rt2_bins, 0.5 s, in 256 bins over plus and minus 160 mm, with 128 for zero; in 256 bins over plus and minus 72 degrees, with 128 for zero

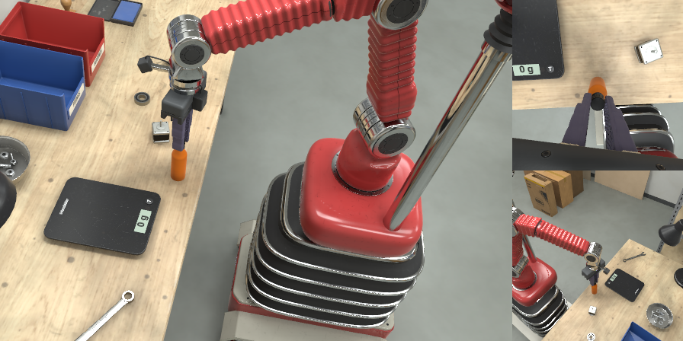R 499 191 128, 1 1 -100, -20 -98 -1, 21. Camera 357 1009 1039, -3 -65 -76, -98 -13 15

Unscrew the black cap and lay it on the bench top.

0 128 128 148 128 128 128 255
